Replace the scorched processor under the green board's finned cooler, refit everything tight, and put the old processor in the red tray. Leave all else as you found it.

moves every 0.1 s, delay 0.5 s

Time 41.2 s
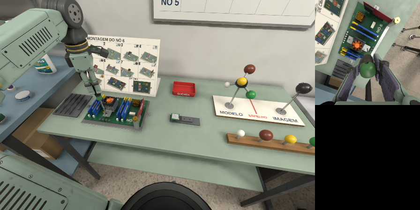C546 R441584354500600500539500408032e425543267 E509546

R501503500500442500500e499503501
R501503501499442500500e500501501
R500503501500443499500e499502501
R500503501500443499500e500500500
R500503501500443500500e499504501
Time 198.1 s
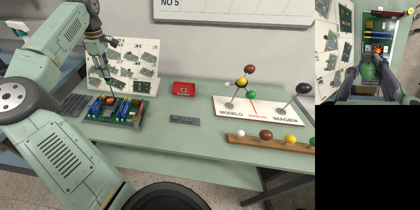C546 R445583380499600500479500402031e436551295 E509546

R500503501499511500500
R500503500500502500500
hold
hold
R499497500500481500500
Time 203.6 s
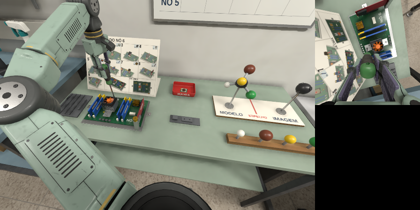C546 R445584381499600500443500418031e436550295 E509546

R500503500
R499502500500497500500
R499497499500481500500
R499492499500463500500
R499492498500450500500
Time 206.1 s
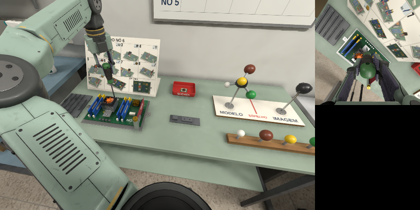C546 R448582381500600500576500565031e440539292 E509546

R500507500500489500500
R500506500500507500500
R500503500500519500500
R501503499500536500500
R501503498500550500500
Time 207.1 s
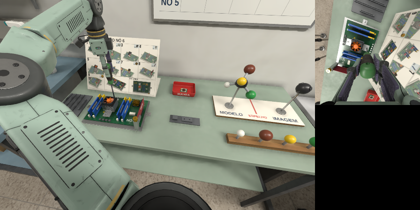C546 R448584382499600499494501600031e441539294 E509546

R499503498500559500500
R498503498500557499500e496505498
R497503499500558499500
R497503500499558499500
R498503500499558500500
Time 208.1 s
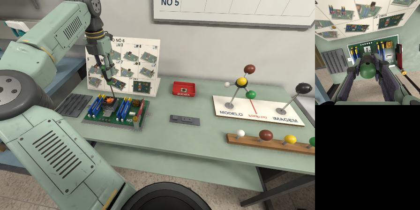C546 R446584380499600500589501454031e436547293 E509546

R499503502500558500500
R499503503499559500500
R500503503499558500500e503497502
R500503503499558500500
R501503502500555500500
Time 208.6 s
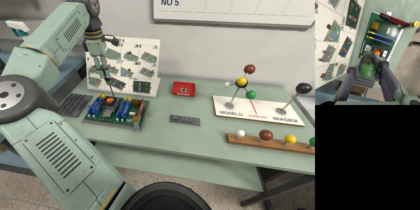C546 R445584380499600500503500400031e436550295 E509546

R500503501500535500500
R500503501500513500500
hold
hold
R499497499500481500500
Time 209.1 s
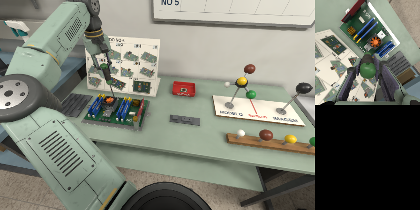C546 R445584381499600500414500448031e437550296 E509546

R499492498500460500500
R499492497500449500500
R499497497500443500500
R500500498500441500500
R501500498500440500500
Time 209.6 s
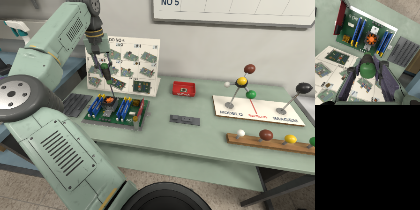C546 R445584382500600500403500477031e437551297 E509546

R501500497501439500500
R502500497501440500500e500488494
R502500498500441500500
R503500499500441500500
R503500500500440500500
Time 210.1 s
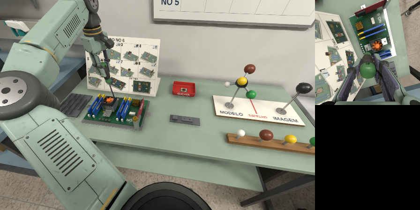C546 R445581380500600499460499409031e437548295 E509546

R502500500500440500500
R503500501501440500500
R503500501501440500500
R502500502500440500500e503498502
R501499502500440500500
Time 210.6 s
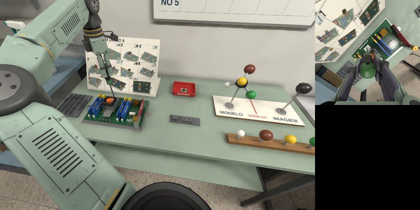C546 R446582379500600500565500424031e438543292 E509546

R501500503500440500500e503497502
R501499503500440500500e501502504
R500501503500441500500
R499501503500440500500
R499499502500439501500e501501502
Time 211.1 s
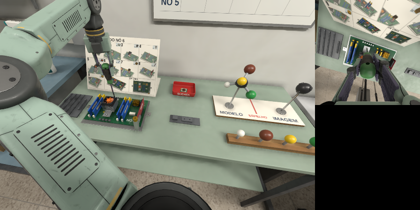C546 R447582380500600500596500526031e440539292 E509546

R498500501500443501500
R498506501500464500500
R500508500500489500500
R501506499500507500500e496507500
R501503500500519500500
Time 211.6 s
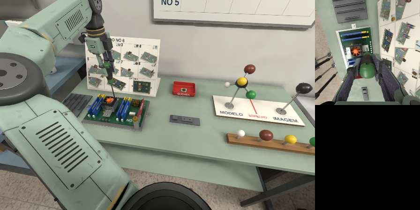C546 R448582382500600500520500598031e441538293 E509546

R500503499500535499500
R500503498500550499500
R501503498500556499500
R501503498500559500500
R500503498500559500500
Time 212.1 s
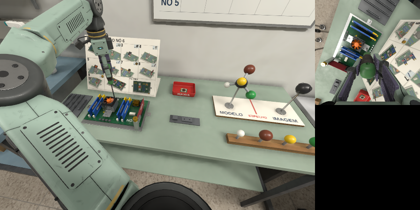C546 R447584382499600500470500595031e440540294 E509546

R499503498500558499500
R498503498500557499500e496505499
R498503498500558500500
R498503499500558500500
R498503499499558500500
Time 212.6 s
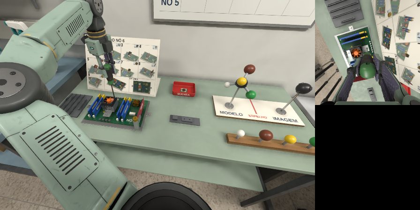C546 R448584381499600500553501585031e438543294 E509546

R498503500499558499500
R497503500499559499500
R497503500500558499500
R497503501500557500500
R498503502499558500500
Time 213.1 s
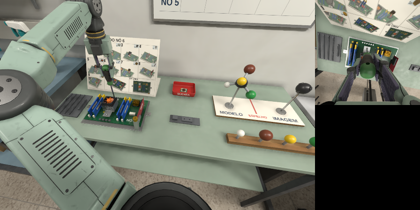C546 R447584380499600500600501494031e436546293 E509546

R498503502499559500500
R499503502499558500500
R499503502499557500500e502497501
R499503503499557500500
R499503503499558499500
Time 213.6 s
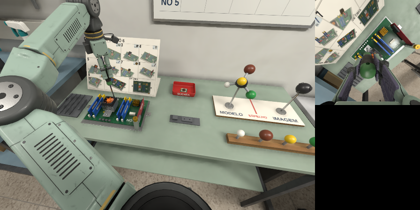C546 R446584380499600500544501410031e435550294 E509546

R500503503499558500500
R501503502500554500500
R501503501500534500500
R500503501500513500500
hold
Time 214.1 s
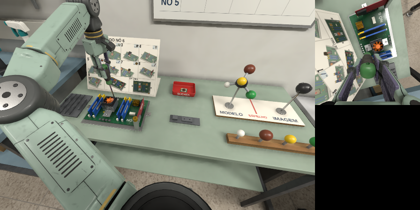C546 R445584381499600500443500418031e436551295 E509546

R500503500
R500502500500497500500
R499497499500481500500
R499492499500463500500
R500492498500450500500
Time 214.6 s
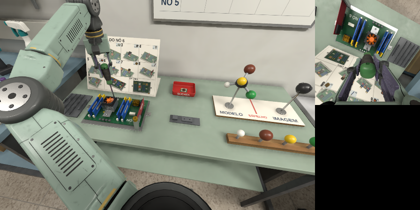C546 R445584382500600500403500477031e437552297 E509546

R500496497500443500500
R500500497500440500500
R500501497500440500500
R501500497500440500500e500490494
R502500498500440500500
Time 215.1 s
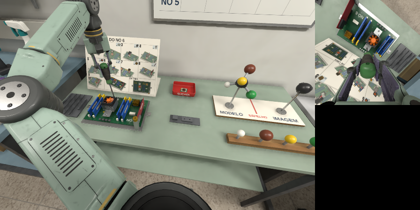C546 R445583381500600500413500451031e437551296 E509546

R503500498500440500500
R503500499501441500500
R503499500501440500500
R503500500500440500500
R503500501500441500500
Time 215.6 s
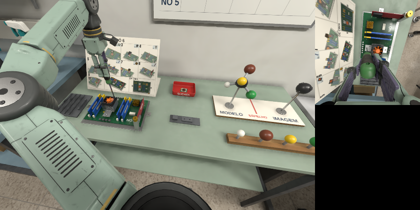C546 R445582380500600500504500400031e437547294 E509546

R502500501500439500500
R502500502500440500500
R502500502500441500500
R501500503500440500500e502500502
R500499503500439501500
